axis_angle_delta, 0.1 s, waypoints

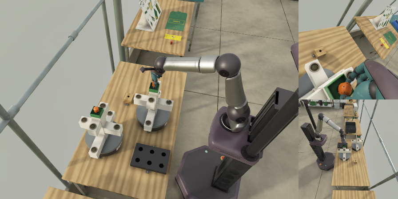R 564 -54 397, -11 14 -98, 58 -79 -18, 13, tips 14 27 124, 15 65 125, 7 45 63, -10 43 56, -22 41 51. Base. Camera 238 796 1359, 25 -58 -78, -91 -41 2

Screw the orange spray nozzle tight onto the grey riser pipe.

position: -0.1 0.0 -0.1; rotation: -0.02 0.00 -1.00 26.9; gripper: 0.0; thumb: 0.4 1.3 -0.3; index: 0.1 -1.1 -0.3; middle: 0.0 0.0 0.0; ring: 0.0 -0.1 0.1; little: 0.0 0.0 0.0
base: 0.0 -0.1 0.0
